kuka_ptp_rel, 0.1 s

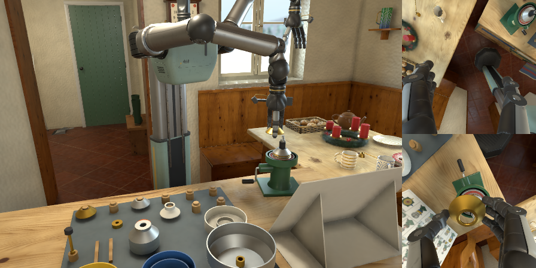R joints 101 -3 -112 68 -72 18 35, 573 50 262, -1 2 -100, -60 80 2, 69, tips 0 -47 145, 23 33 147, 0 40 147, -23 32 147. L joints 9 141 6 115 -78 52 -151, 365 430 566, 0 0 -100, 0 -100 0, 126, tips 0 76 145, 23 -74 147, 0 -74 147, -23 -74 147. Torso joints 922. Base. Camera 1230 -857 607, -74 60 -31, 63 77 -2

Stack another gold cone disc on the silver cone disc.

R: PTP_REL {A1 -1.11, A2 -1.89, A3 -0.91, A4 -3.10, A5 0.51, A6 0.45, A7 -0.88}
R: GRIP(54.3)
L: PTP_REL {A1 -0.03, A2 0.05, A3 0.15, A4 0.07, A5 0.01, A6 0.04, A7 0.16}
